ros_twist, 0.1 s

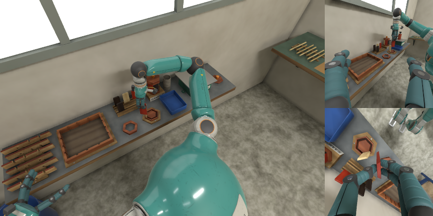R 441 -188 189, -1 3 -100, -51 86 3, 1, tips 0 -10 145, 12 9 146, -12 9 146. L 420 334 250, 34 -94 -7, -94 -34 -4, 126, tips 0 75 145, 12 -74 147, -12 -74 147. Base. Camera -31 223 937, 39 -48 -78, -78 -63 0

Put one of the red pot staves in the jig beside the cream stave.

right_twist: {linear: {x: 0.001, y: -0.041, z: -0.194}, angular: {x: 0.05, y: 0.02, z: -0.83}}
right_gripper: {position: 0.000}
right_thumb: {thumb_x: 0.000, thumb_y: 0.000, thumb_z: 0.000}
right_index: {index_x: 0.000, index_y: 0.000, index_z: 0.000}
right_middle: {middle_x: 0.000, middle_y: 0.000, middle_z: 0.000}
left_twist: {linear: {x: 0.000, y: 0.000, z: 0.000}, angular: {x: 0.00, y: 0.00, z: 0.00}}
left_gripper: {position: 0.126}
left_thumb: {thumb_x: 0.000, thumb_y: 0.000, thumb_z: 0.000}
left_index: {index_x: 0.000, index_y: 0.000, index_z: 0.000}
left_middle: {middle_x: 0.000, middle_y: 0.000, middle_z: 0.000}
cmd_vel: {linear: {x: 0.000, y: 0.000}, angular: {z: 0.00}}
